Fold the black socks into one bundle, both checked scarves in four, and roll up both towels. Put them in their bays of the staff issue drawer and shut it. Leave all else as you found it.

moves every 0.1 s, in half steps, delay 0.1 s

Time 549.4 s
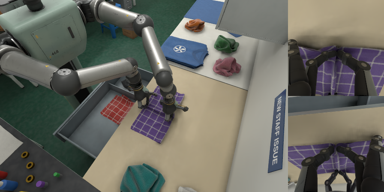C553 R496698379525596488547499588002t500488643i523589640m500507644r477589639e427602342 L532697357514599494453501412000t500511642i523408638m500494642r477408638e495597425

Rt500517493i500501499m500477487r500495503 Lt500483492i500502501m500523487r500505503
Rr500495503 Lt500482491i500505503m500524486r500505503
Rt500518491m500474484r500495502 Li500504502r500505503
Rt500519490i500502499m500472483 Li500504502m500525486r500504502
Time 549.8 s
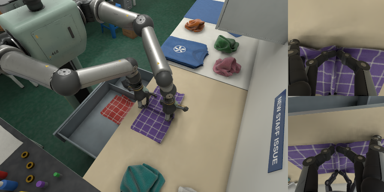C553 R496698379525596488547499588000t500490643i523587641m500507644r477583643e427602342 L532697357514599494453501412000t500511642i523413641m500494643r477415642e495597425

Rr500497501 Li500504502
Ri500502498r500497501 Li500504502r500502501
Li500504502r500502501
Rr500498501 Li500503502
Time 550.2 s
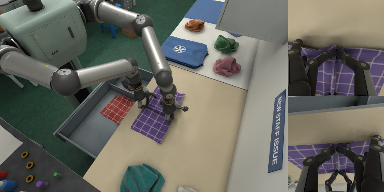C553 R496698379525596488547499588000t500490643i523587641m500507644r477579644e427602342 L532697357514599494453501412000t500511642i523418643m500494643r477418644e495597425

Li500503501
Lr500501500
Lt500482491i500501500r500501500
Li500501500m500525485r500502500
Lr500502501
R497496500 L497498500
R497488500 L497490500
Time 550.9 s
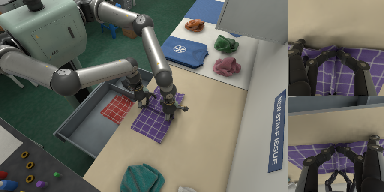C553 R496698379525596488547499588000t500490643i523585643m500507644r477578645e427602342 L532697357514599494453501412000t500511642i523422645m500494643r477422645e495597425

R499482498 L497484500
R497480500t500514494m500478489r500499501 L497480500t500484493m500522488r500501500
R497480500t500508497i500504498m500487494r500497501 L496478501t500490496i500502501m500515494r500502501
R497480500t500507497m500489495r500498501 L496478501t500494498m500509497
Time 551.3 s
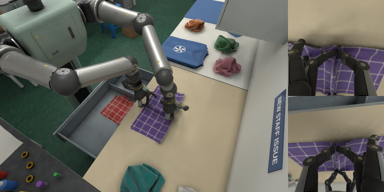C553 R497694379525596488547499588000t500490643i523584643m500507644r477578645e427600342 L532694356514599494453501412000t500510643i523422645m500494643r477423645e495595425

R497480500i500504497m500488495 L497480500t500493497i500501501
R497478500r500501500e502482503 L498480501t500492497m500510496r500500499
R497480500e501486502 L497480502i500499500r500499499
R498480501t500508497i500497502r500501499e501490502 L497480502
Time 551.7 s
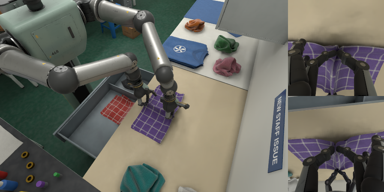C553 R497690379525596488547499588000t500489643i523587641m500507645r477577646e427597341 L532690356514599494452501412000t500511643i523423646m500494644r477424646e496592426

R497480500i500495503 L496480501t500491497
R497478500 L497478500
R497480500i500499501 L497480500
R497482500i500499500 L497480500t500491496m500511495
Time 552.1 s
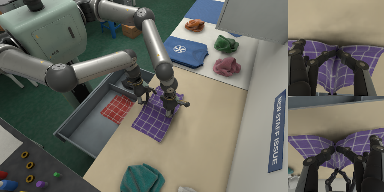C553 R497686379525596488547499588000t500489644i523583643m500507645r477577645e426594341 L532686357514599494453501412000t500511644i523423646m500494644r477423645e496590427

R497486500i500501499 L496484501
R497492500i500502499
Ri500499500
Ri500499501
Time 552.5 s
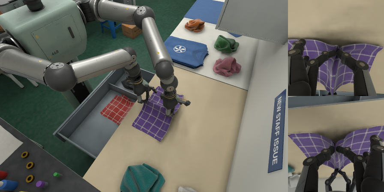C553 R497684379525596488547499588000t500489644i523585642m500507645r477577645e426593341 L532684357514599494453501412000t500511644i523423646m500494644r477423645e496589427

Ri500500499
R497490500i500500499 L497490500
R497476500i500501499 L497476500
R497466500i500496502e500474503 L497466500
R497464502i500495502e501462507 L496464501
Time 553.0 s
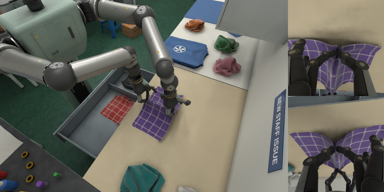C553 R497682379525596488547499588000t500489644i523583643m500507645r477577645e426592341 L532682356514599494453501412000t500511644i523423646m500494644r477423645e496587427

R497464502i500496502e499466506 L497466502
R497466500i500497501e497476500 L498466501
R497466500e496478498 L496466501
R497464500e497466505 L497464500
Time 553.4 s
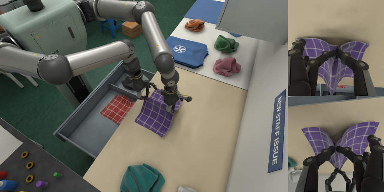C553 R497675379525596488547499588000t500489644i523579645m500507645r477577645e426584341 L532675357514599494453501412000t500511644i523423646m500494644r477423645e496583428

R497466502e496464508 L496466501
R497466502e495466507 L496466501
R498464501e495462509 L498464501
R497466500e493466508 L497466500
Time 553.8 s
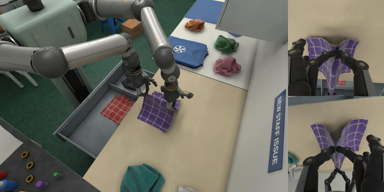C553 R497668379525596488547499588000t500489644i523578645m500507645r477577645e425577342 L532667356514599494453501412000t500511644i523423646m500494644r477423645e496579429

R497466500e494476502 L497466500e489478493
R497466500e494482499 L497464500e488470494
R496464501e494478502 L496466501e488472494
R494466502e491468507 L492466503
